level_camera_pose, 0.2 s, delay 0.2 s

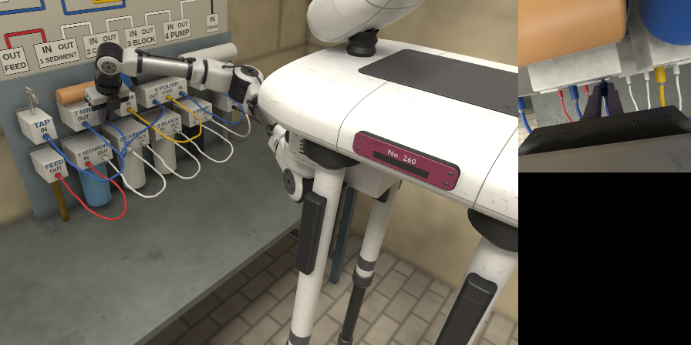R -445 518 1057, -32 91 29, 68 0 74, 12. Base. Camera 855, 2 55 83, 100 -3 0
R389630514468591529568500574012 B500500500

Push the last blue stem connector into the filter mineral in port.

R386630517468590529568501573000
